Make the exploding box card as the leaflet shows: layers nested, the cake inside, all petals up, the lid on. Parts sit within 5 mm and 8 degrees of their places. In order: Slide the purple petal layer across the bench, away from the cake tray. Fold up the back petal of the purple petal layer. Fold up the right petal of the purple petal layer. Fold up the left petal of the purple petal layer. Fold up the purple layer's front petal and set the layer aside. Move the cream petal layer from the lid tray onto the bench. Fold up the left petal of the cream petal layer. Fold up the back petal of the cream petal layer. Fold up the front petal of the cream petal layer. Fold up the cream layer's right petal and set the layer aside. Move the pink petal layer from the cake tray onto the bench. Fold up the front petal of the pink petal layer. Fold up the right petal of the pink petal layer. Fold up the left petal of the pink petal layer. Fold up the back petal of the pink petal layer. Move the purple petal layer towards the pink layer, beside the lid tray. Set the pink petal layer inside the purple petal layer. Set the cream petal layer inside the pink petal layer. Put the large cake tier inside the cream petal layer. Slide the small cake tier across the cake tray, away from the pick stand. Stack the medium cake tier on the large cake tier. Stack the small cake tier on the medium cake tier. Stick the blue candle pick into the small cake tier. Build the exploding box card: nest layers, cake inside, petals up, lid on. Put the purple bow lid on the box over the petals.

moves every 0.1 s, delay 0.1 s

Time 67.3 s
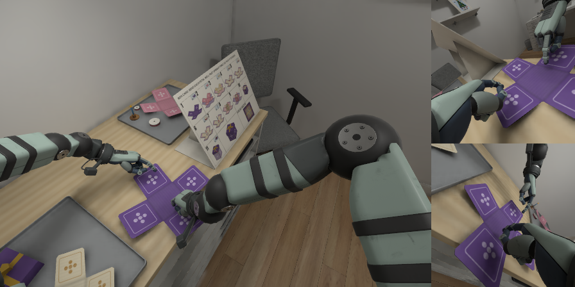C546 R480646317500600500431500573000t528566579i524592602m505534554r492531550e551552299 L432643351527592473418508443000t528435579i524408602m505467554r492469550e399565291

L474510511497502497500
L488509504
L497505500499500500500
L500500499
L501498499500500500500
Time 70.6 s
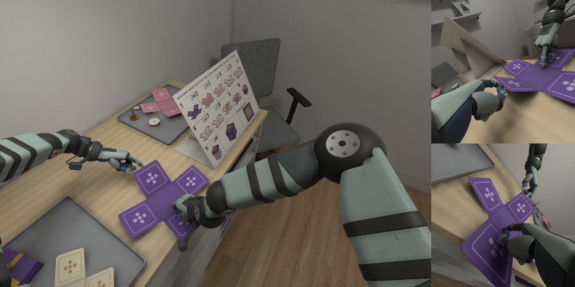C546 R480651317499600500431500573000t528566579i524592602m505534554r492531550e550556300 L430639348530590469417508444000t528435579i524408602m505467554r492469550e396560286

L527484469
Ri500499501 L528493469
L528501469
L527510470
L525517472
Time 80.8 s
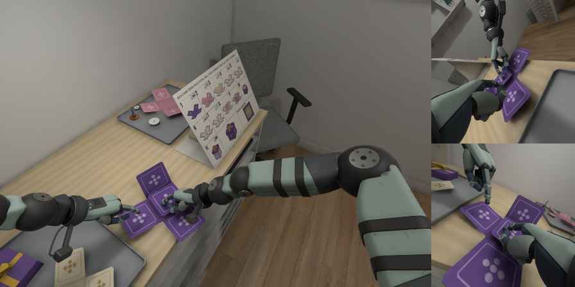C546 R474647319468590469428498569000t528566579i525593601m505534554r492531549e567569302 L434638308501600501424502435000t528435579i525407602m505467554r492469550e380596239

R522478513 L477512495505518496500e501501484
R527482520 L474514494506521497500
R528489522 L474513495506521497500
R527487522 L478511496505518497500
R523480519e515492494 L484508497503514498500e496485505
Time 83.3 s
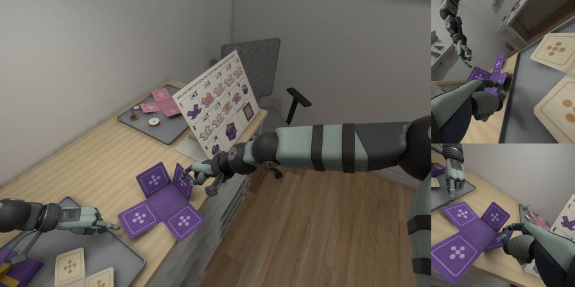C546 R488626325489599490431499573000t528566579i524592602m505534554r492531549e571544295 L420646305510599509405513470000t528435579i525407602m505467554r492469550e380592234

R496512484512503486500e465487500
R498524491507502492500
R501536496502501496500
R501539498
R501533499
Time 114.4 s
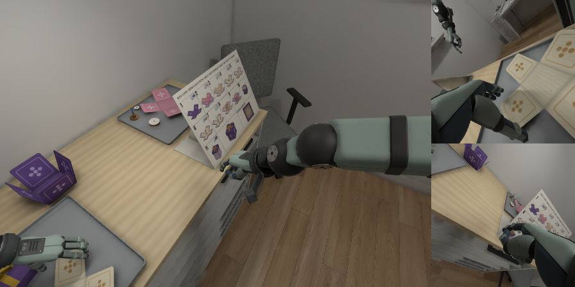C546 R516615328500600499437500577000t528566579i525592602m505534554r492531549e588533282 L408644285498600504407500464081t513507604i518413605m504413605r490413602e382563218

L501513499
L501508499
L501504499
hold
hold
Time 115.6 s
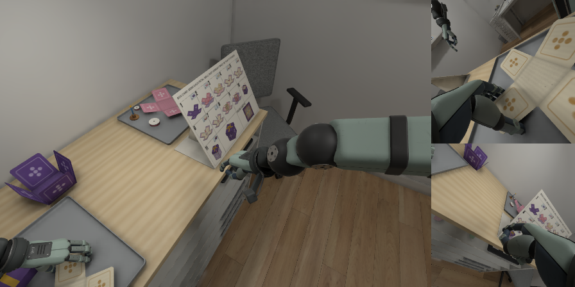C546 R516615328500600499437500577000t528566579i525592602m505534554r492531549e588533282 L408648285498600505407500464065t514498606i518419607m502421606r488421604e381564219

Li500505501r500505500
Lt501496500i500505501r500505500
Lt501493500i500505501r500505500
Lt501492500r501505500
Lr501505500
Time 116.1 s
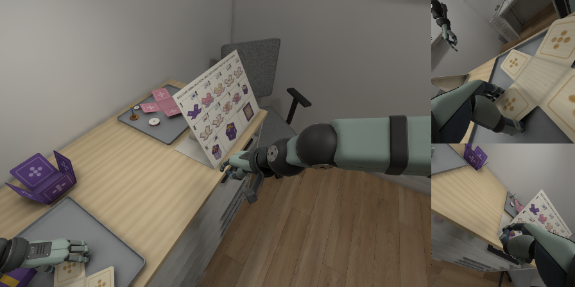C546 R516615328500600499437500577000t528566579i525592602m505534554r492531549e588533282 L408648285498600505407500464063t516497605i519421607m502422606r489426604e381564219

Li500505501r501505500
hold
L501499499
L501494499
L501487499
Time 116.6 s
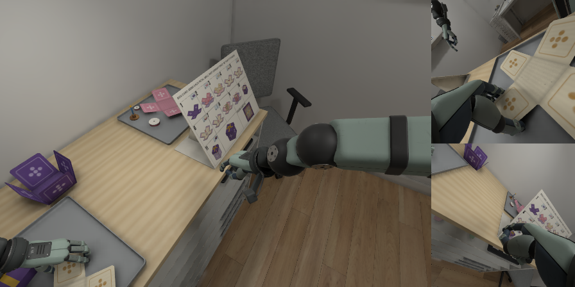C546 R516615328500600499437500577000t528566579i525592602m505534554r492531549e588533282 L408648285498600504407500464063t516497605i519421607m502422606r489428604e381564219

L501477499
L502470500
L507471508500499500500e501494499
L514476517500497500500
L525485531500495500500
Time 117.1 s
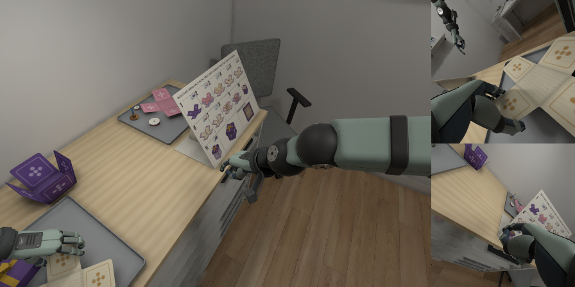C546 R516614328500600499437500577000t528566579i525592602m505534554r492531549e588533282 L410635289498600505407500463063t516497605i519421607m502422606r489429604e382561218

L532491543500493500500
L537496550500492500500
L538499551500492500500
L539499550501492500500
L538499549501492500500
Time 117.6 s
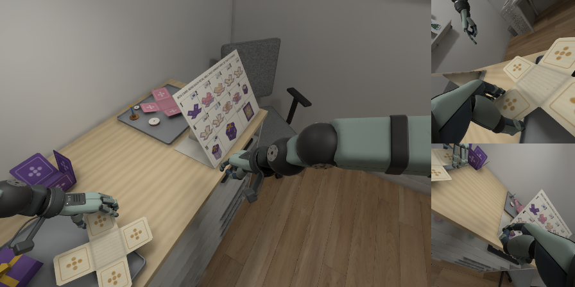C546 R516615328500600499437500577000t528566579i525592602m505534554r492531549e588533281 L428633313497600504413499451062t516497605i519421607m502422606r489429604e377571243

L538502549501492500500
L538504549501492500500
L538507549500492500500
L535509546500493500500
L528508536501494500500
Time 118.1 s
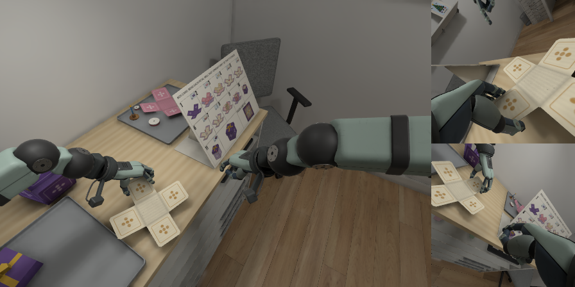C546 R516614327500600499437500577000t528566579i525592602m505534554r492531549e588533281 L446636340497600503421499439062t516496605i519421607m502422606r489429604e385580273

L520505524501496500500e517512526
L510501511e510507514
hold
L500499499r500502500
Li500503500
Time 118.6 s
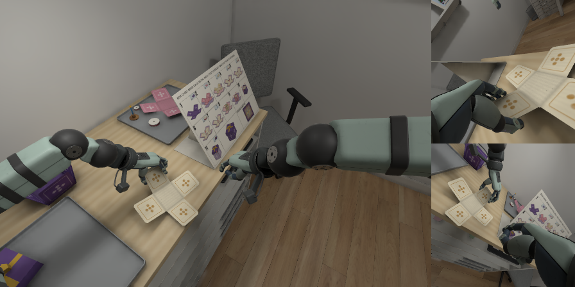C546 R516615327500600499437500577000t528566579i525592602m505534554r492531549e588533281 L451638347497600504423500436057t516493605i519425608m502422606r489430604e390583280

Lt499498500m500501500
Li500503500m500502500r501503500
Lm500503500
Lm500504500
L500501499499501496500
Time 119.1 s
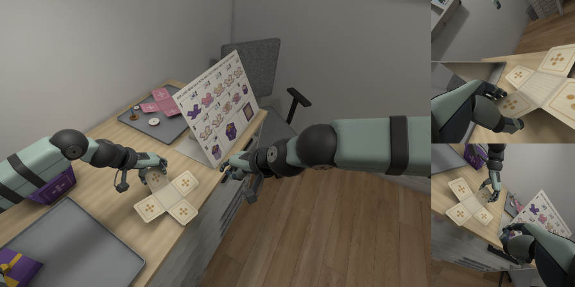C546 R516615327500600499437500577000t528566579i525592602m505534554r492531549e588533281 L451638347497600504423500436056t516494605i519427608m502424606r490430604e389583280

L499504499497503491500
L498508500494504486500
L498510500492506482500
L498512500492506479500
L498512500492506479500
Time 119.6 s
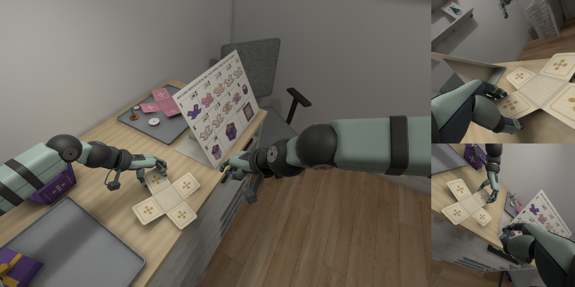C546 R516615327500600499437500577000t528566579i525592602m505534554r492531549e588533281 L451643346526596491420517442056t516494605i519428608m502425606r490431604e389586278

L499512500494505483500
L500511500496504488500i500501500
L501510499498502494500
L501506499
Li500502500
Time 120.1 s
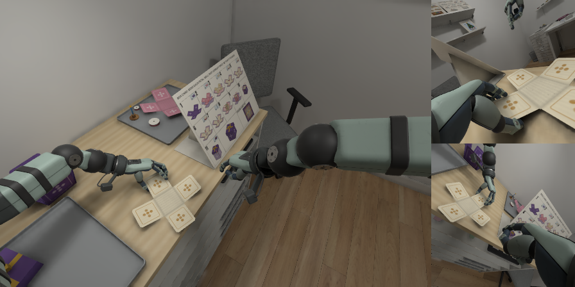C546 R516615327500600499437500577000t528566579i525592602m505534554r492531549e588533281 L451648347540591485421526445055t516494605i519428608m502425606r490431604e391590280

L501501498i500503500
Li500503500
hold
hold
R492505496 L501500499t499498500
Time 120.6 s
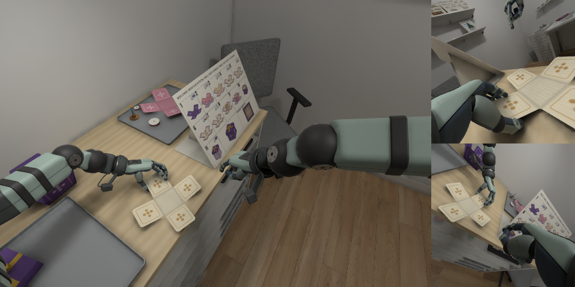C546 R516615327500600499437500577000t528566579i525592602m505534554r492531549e588533281 L451648347539591485421526445054t516494605i519430608m502425606r490431604e391590280

R481512494 L500499499t500499500i500501500m500501500r500501500
R466521491 L500499499t500501500i500499500m500499500r500499500
R455527489 L500498499
R448531486 L500494499t500501500i500498500m500499500r500498500
R448532486e446521524 L500488498t500501500i500498500m500498500
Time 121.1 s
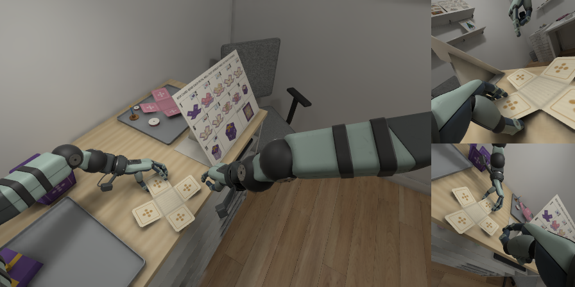C546 R498626322500600499437501577000t528566579i525592602m505534554r492531549e569536291 L450647347539591485421525445057t516496605i519429608m502423606r490429604e391590280

R452532487 L500480498t500503500i500496500m500497500r500497500
R458532488 L497475499498500501500t499510500i500492499m500491500r500492499e500494503
R471527491 L484479503494501504500t498513499i499488498m501489500r500485499
R485519495 L470488506491502507500t497510498i499488497m501491499r500484498
R496509499 L463498508489503508500t498506498i499491497r500490499
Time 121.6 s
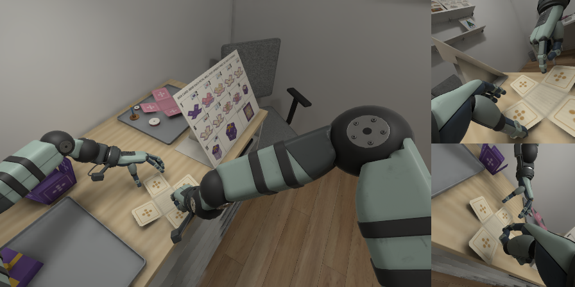C546 R480641318500600499437501577000t528566579i525592602m505534554r492531549e550547297 L444638348535591478419518444080t515507604i518417606m502412606r490415603e392585283

R500503499 L464506507489503507500i499495498m501498499r500495499
L475508504492501505500t499502500
L487508501496500503500
R501499498501499500500 L496505499
L499502498
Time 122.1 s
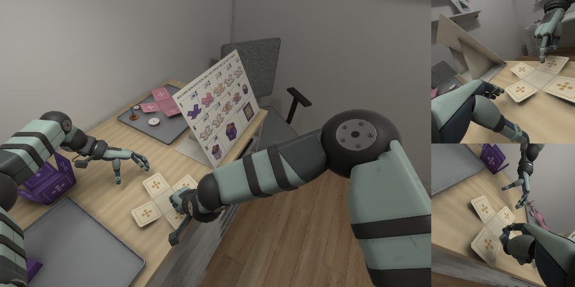C546 R479642317500600499436500577000t528566579i525592602m505534554r492531549e549548297 L431642350528590466417505444081t513511603i517415606m503411605r490410602e401580294

R501499499 L501500498
hold
hold
hold
L502499497
hold
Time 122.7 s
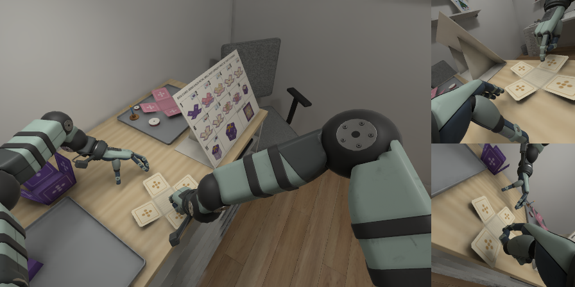C546 R479642317500600500436500577000t528566579i525592602m505534554r492531549e549548297 L431642350528590466417505445081t513510603i517415606m503410605r490410602e401580294

L502499497
hold
hold
hold
Lt504497501i501495498
Lt525483502i501489496m500493499r500498499
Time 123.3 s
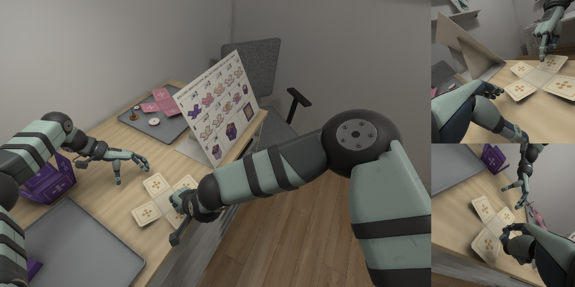C546 R479642317500600500436500577000t528566579i525592602m505534554r492531549e549548297 L432642349528590466417505445081t513510603i517415606m503410605r490410602e401580293

Lt546458493i503476487m500482496r499490496
Lt547435476i504471482m500470489r498483492
Lt520424462i504476482m501473486r496474484
Lt492438465m501482488r497481487
Lm500491492
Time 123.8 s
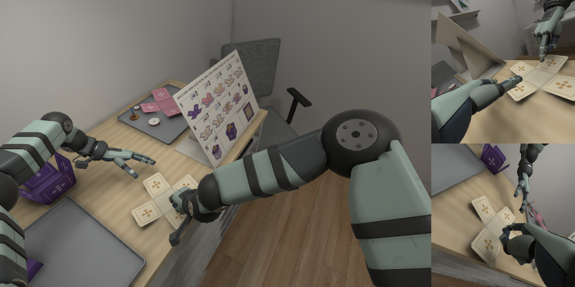C546 R479642317500600500436500577000t528566579i525592602m505534554r492531549e549548297 L432642349528590466417505444030t559422567i522384587m504377591r486384587e401580293

Lt486486493m500497498
Lt494500504i501504503m500521513r500508506
Lt492509511i502513510m500567512r502546516
Lt486514514i502519513m501589480r505580494
Lt480516511i502515509m501567451r505575460
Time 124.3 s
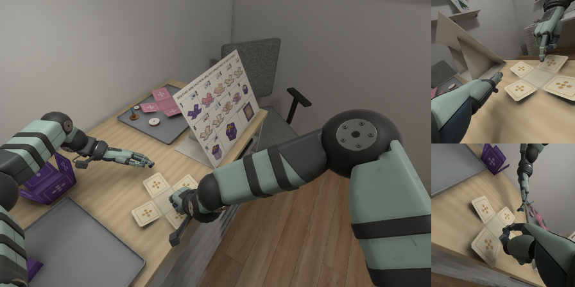C546 R479642317500600500436500577000t528566579i525592602m505534554r492531549e549548297 L432642349528590466417505445000t543423574i523397597m504437602r488427601e401580293

Lt484512507i501508504r504543452
Lt491506502i501502500m500504476
Li500500499m500500493
Lt500501499i500501500r500500495
R501501499 L501500498i500499499r500499495
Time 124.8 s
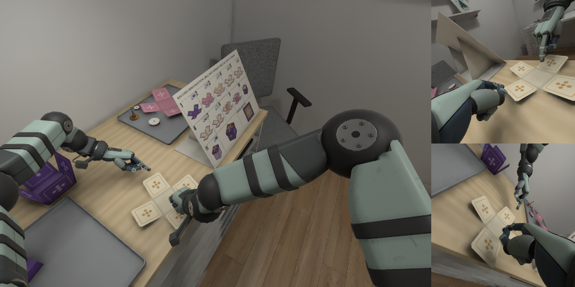C546 R479642317500600500436500577000t528566579i525592602m505534554r492531549e549548297 L432642349528590466417505445000t528433580i524409604m505466554r492470553e401580293

R500504499 L501502498i500498498
R499508500500499500500 L500506498t499501500i500497498
R499512501 L499509498i500497498
R499515501500499500500 L498512499501500500500i501497498
R499516501500499500500 L498514499i501497498
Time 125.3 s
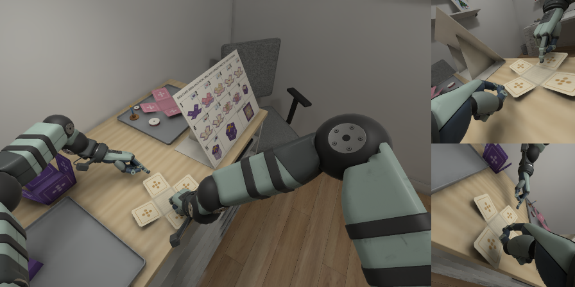C546 R479648318500600500435500576000t528566579i525592602m505534554r492531549e547551298 L430646350528590467417505445000t527435580i524411604m505466554r492469549e402581294

R499513501500498500500 L498514498i501497498
R499510500 L498513497i500497498
R500506500 L500510496i500497498
L503507495i500497498
L505503494i501496498
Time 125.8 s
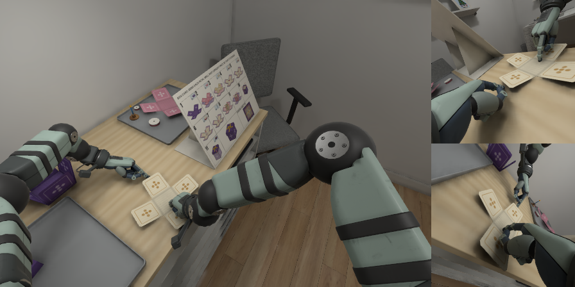C546 R478651319500600500434500575000t528566579i525593601m505534554r492531549e546555299 L430652349528590467417505445000t527435580i524411604m505466554r492469549e402584294

Ri499499501 L505499493
L506493492i501496497
Ri499498501 L507485491i500496497
L509479488i500497498
L513474484i500497498
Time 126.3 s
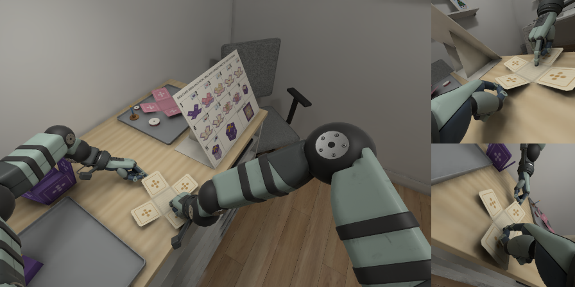C546 R478651319499600500434500575000t528566579i524593602m505534554r492531549e547555299 L433647345528590467417506445000t527435580i524410604m505466554r492469549e396584288

Ri500497501 L517474479
L521478474i501497498
L524486471i501497498
L526495469i501497498
L525504471i500497498
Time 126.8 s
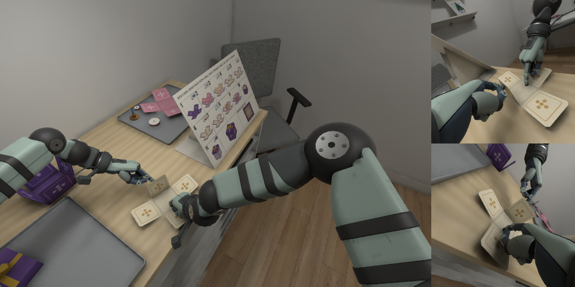C546 R478651319499600500434500575000t528566579i524593602m505534554r492531549e547555299 L444639333528590467417505444000t527435580i524411604m505466554r492469549e387582276

L522513475i500497498
Ri499497501 L518518480i500497498
R502499498 L512519486i501497498
R503494496 L507518491i501497498
R506488493i500497501 L504515494i501497498
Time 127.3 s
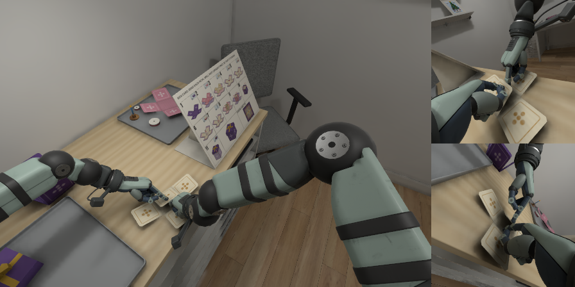C546 R478651318500600500434500575000t528566579i524590603m505534554r492531549e547554299 L452647325529590468417506444000t527435580i524411604m505466554r492469549e385584272

R510480488 L503514496i500497497
R517472481i501502499e518478494 L502509498
R519470478i500503499
R516474481 L501501498
R509484488
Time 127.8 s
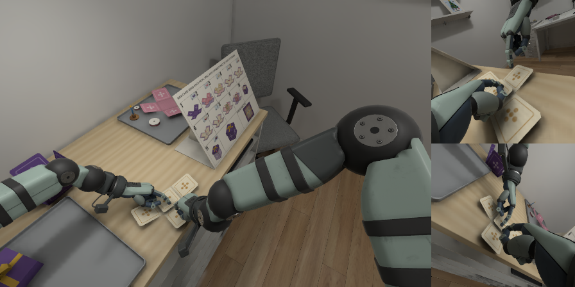C546 R485638311500600500434500575000t528566579i524591602m505534554r492531549e554544296 L452651324529590467417506444000t527435580i524407601m505466554r492469549e385586272

R504493495i500501500 Li500499500
Li500499500
hold
Li499501501
hold
L499496501500500500500
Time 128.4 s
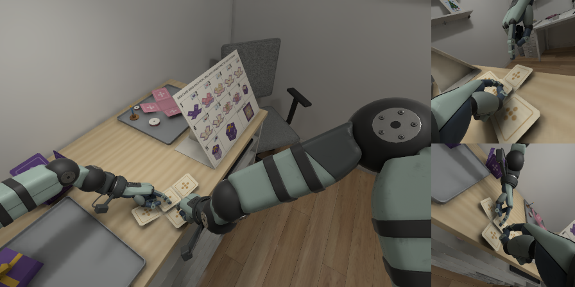C546 R486637309500600499434501575000t528566579i524592602m505534554r492531549e555542295 L452651324529590467417506444000t527435580i525406601m505466554r492469549e386586272

L496491505i499502501
L491486512501500500500
L485483519
L480483524e508499512
L478485526
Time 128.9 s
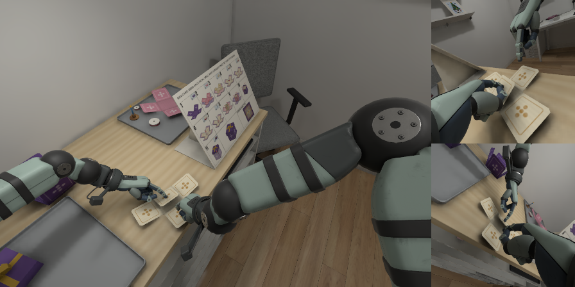C546 R486637309500600499434501575000t528566579i524592602m505534554r492531549e555542295 L447646330529590468417507444000t527435580i524408602m505466554r492469549e387584275

R502499502499500501500 L482481521
R504499508498499503500 L489468512500500500500
R508498517497499505500 L500466499
R511497526495498507500 L512476486
R513497532493498509500 L517494480
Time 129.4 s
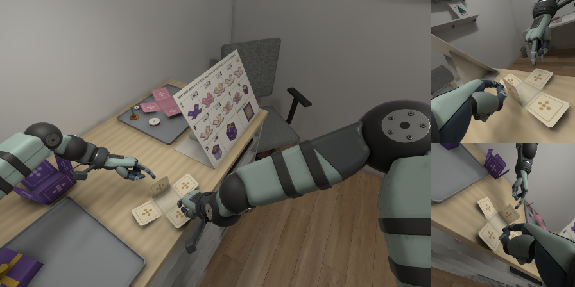C546 R488636314495600496433500574000t528566579i524592602m505534554r492531549e564545296 L441633336529590468417507444000t527435580i524408602m505466554r492469549e388580277

R513498533492498510500 L517509481
R513498534492498510500 L509516489
R512498534493497509500 L499515501
R512498534493497509500 L490509511
R512498533493498509500 L486503516
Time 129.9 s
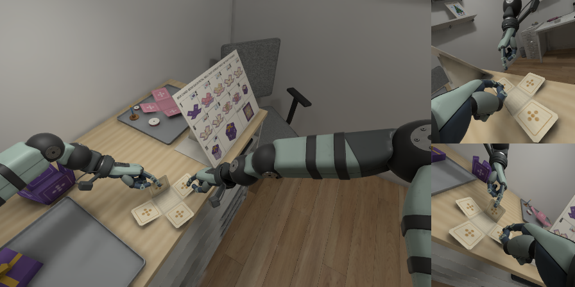C546 R493635334478596480429499571000t528566579i524592602m505534554r492531549e576554297 L444638333529590468417507444000t527435580i524408602m505466554r492469549e387582276

R512499531493499509500 L487500514
R511502529493498509500 L491499510
R507510520495498506500 L497496503
R501521508498499503500 L501490499
R497525499 L503486492503499502500
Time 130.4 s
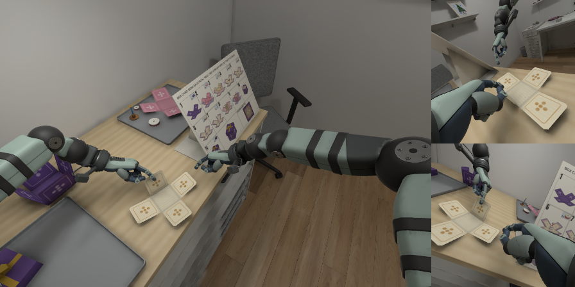C546 R497638346468590470428498569000t528566579i524592602m505534554r492531549e576564299 L440637337529590468417507444000t527435580i524408602m505466554r492469549e388581278

R497522496500500501500 L506484484507497507500
R498514496e498515502 L508486476511494512500
L510490470515492516500
L510497468516491518500
L509503471515491516500
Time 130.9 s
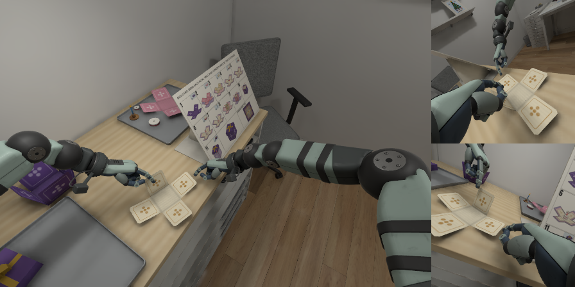C546 R496646345467590470428497569000t528566579i524592602m505534554r492531549e575569300 L443632328513598486422502438000t527435580i524408602m505466554r492469549e381577263

L507514479512494511500
R501500500 L504528489506497506500
L502533496
L501528499
L501517499501500500500
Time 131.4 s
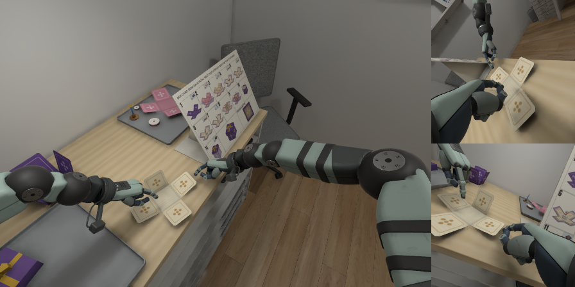C546 R496646346467590470428497569000t528566579i524592602m505534554r492531549e575570300 L444643322499600499427499432000t527435580i524408602m505466554r492469549e380578259

L501507498
hold
L501499499
hold
hold
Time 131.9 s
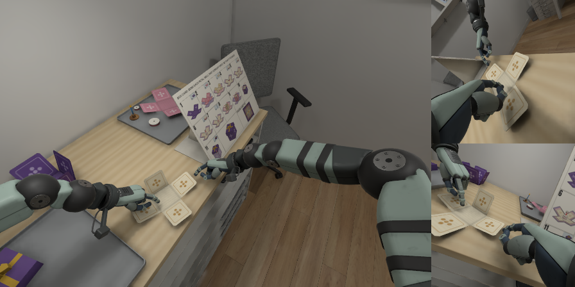C546 R496646346467590470428497569000t528566579i524592602m505534554r492531549e575570300 L444646322499600500427500432000t527435580i524408602m505466554r492469549e380578259

hold
L500499500
hold
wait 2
R500501499 L500501500
R500502499 L499505501
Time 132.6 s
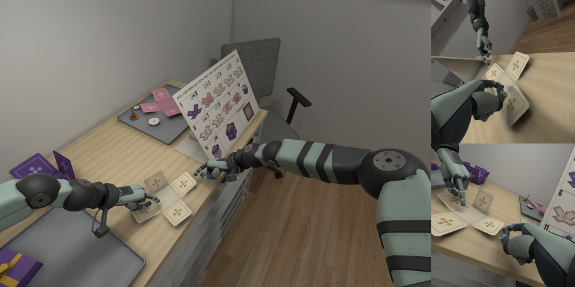C546 R496646346467590470428497569000t528566579i524592602m505534554r492531549e575570300 L444646322499600500427500432000t527435580i524408602m505466554r492469549e380578259

R500504500 L498509503500501500500
R500506501 L497511503
R499507501 L498509502500501500500
R499507500 L499507501
R499507500 Li501500500
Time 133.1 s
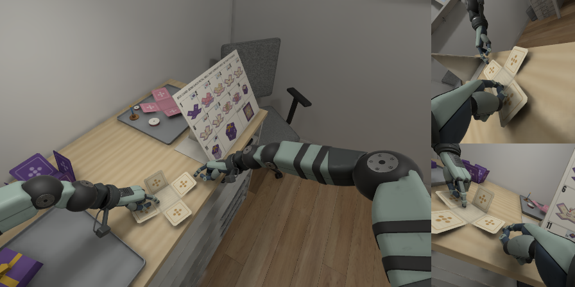C546 R495649346467590470428497569000t528566579i524592602m505534554r492531549e573572301 L443651324500600500426500433000t527435580i524408602m505466554r492469549e380579260

R499507500
R497505499 L500502499i500501500
R496502497501501500500
R495499495
R495496494
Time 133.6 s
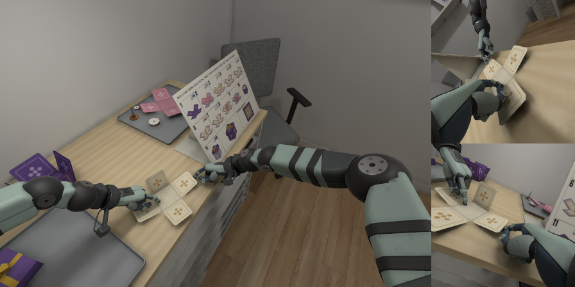C546 R493652346467590471428497570000t528566579i524592602m505534554r492531549e572574301 L443651324500600501426501433000t527435580i525406601m505466554r492469549e380579260

R494489493
R493483492 L500501499i499503501
R489476489
R484474484 Li499503502
R478475480
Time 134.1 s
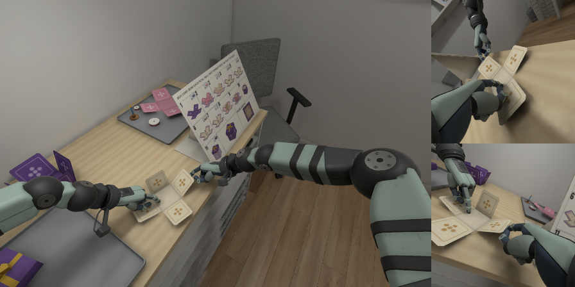C546 R489644342467590471428497570000t528566579i524592602m505534554r492531549e572567301 L443651324500600501426501433000t527435580i524406601m505466554r492469549e380579261

R475481477 Li499504502
R473491475
R472500474e487504503 Li499503501
R474510476e485511504
R478516480 Li499503501
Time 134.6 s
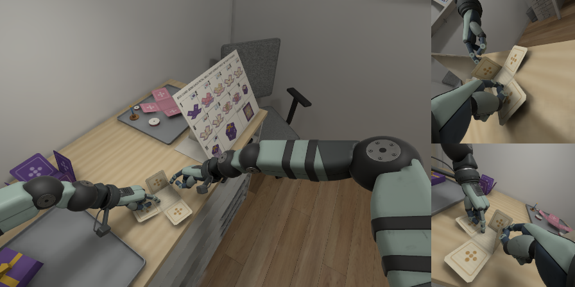C546 R474640329467590470428497570000t528566579i524592602m505534554r492531549e566565302 L443651324500600501426501433000t527435580i524407602m505466554r492469549e380579261

R485519486 L500500498i499504501
R491518491 L499497498
R496517495 L497492496
R498514496 L493485492
R500511497 L486475486
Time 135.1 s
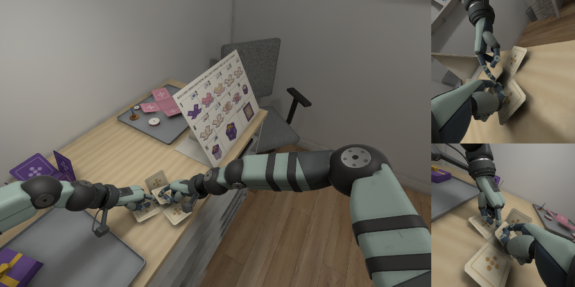C546 R469648324467590471428497570000t528566579i524593602m505534554r492531549e562571303 L442649323500600500426500433000t527435580i523412603m505466554r492469549e380578258

R501505498 L480470480i501498499
R501502498 L481472481i501497499
L487479486e497491480
L494488493e500493491
Ri500499500 L499496498i500499500
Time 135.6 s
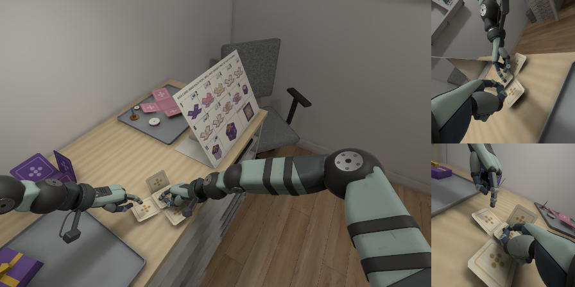C546 R469651324467590471428497570000t528566579i524593602m505534554r492531549e561572303 L434637316500600501426500433000t527435580i524408602m505466554r492469549e378573246

hold
hold
R505494502 L497502499501504499500
R510487507501500501500i499498501 L494505499502509499500
R517483513i500499500 L489509498504515497500
